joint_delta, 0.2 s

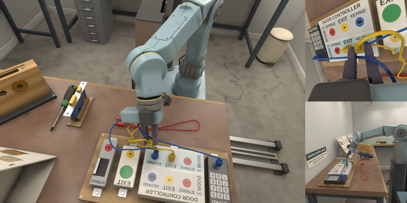R joints 103 17 -12 86 19 64 -48, -75 -550 136, 22 -56 -80, -95 6 -30, 13. Torso joints 315. Base. Camera -70 -793 598, -4 63 -78, 99 14 6

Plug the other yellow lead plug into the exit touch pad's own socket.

R511502493492494504493487
